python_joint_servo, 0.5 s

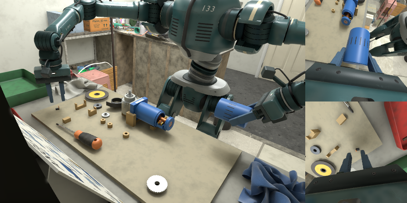R joints 93 41 -109 76 -83 74 -32, 546 -278 61, 0 0 -100, 90 -43 0, 28. L joints 72 97 -87 119 -49 65 -83, 311 301 135, 0 -71 -71, -100 -1 0, 61. Torso joints 422. Base. Camera 875 405 438, -71 -52 -47, -62 78 7
right.servo_j([1.618, 0.720, -1.911, 1.322, -1.453, 1.284, -0.552])
right.gripper.move(0.028)
left.servo_j([1.261, 1.696, -1.513, 2.071, -0.853, 1.127, -1.455])
left.gripper.move(0.061)
torso.move(0.422)
base.move(0.000, 0.000, 0.000)

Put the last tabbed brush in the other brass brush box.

right.servo_j([1.567, 0.707, -1.918, 1.296, -1.473, 1.235, -0.537])
left.servo_j([1.261, 1.696, -1.513, 2.071, -0.852, 1.127, -1.456])
left.gripper.move(0.051)
